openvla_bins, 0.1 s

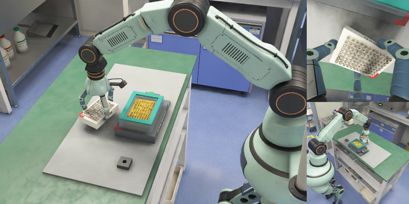R -193 24 1286, 1 77 64, -54 54 -65, 94, tips 0 -56 147, 48 26 146, -48 26 147. Base. Camera 901, -1 -77 -64

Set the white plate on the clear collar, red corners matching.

128 125 126 128 128 128 142 128 128 128 128 128 128 128 128 128 128 128 128
